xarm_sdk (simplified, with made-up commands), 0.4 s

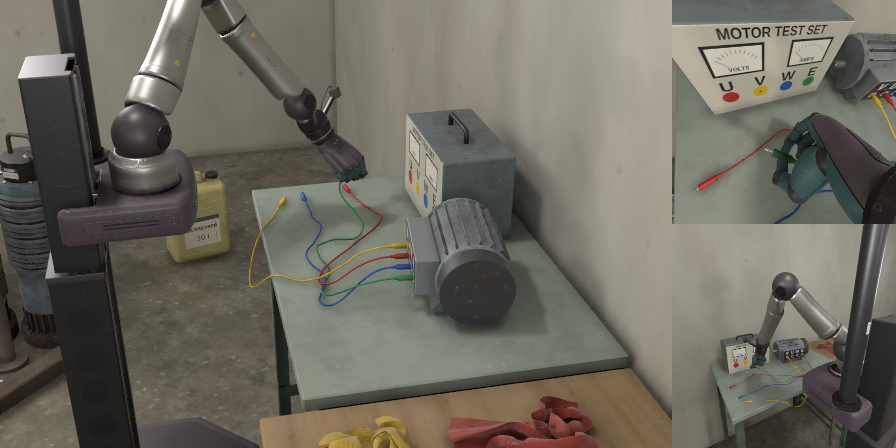R 526 237 102, 11 42 -90, 72 -66 -21, 1, tips 18 34 106, 19 54 109, 7 46 62, -10 44 55, -22 42 51. Base. Camera 140 -1697 1010, 16 87 -46, 98 -19 -2
arm.set_servo_cartesian([526.3, 236.6, 101.9, -166.6, -22.2, 42.5])
arm.set_gripper_position(6)
arm.move_thumb(18.4, 34.3, 106.5)
arm.move_index(18.8, 54.4, 108.6)
arm.move_middle(6.6, 45.7, 62.2)
arm.move_ring(-9.9, 43.7, 55.2)
arm.move_little(-22.3, 41.8, 50.7)
base.move(0.0, 0.0, 0.0)

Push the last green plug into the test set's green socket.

arm.set_servo_cartesian([576.3, 144.4, 86.9, -157.8, -18.4, 12.6])
arm.set_gripper_position(0)
arm.move_thumb(19.3, 46.4, 99.5)
arm.move_index(21.7, 40.4, 99.6)
arm.move_middle(6.7, 45.0, 61.9)
arm.move_ring(-10.2, 44.1, 55.3)
arm.move_little(-22.1, 41.5, 51.2)
